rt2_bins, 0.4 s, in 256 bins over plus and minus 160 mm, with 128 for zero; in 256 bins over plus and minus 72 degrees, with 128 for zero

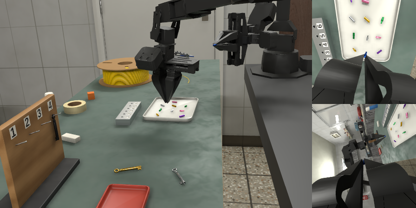R 289 -106 156, 54 84 0, 1 0 -100, 3. L 412 52 53, 6 -4 -100, -95 31 -7, 3. Camera 291 817 311, 18 -93 -33, -98 -17 -6

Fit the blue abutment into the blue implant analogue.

0 144 153 128 128 128 128 255 113 120 186 128 116 114 255
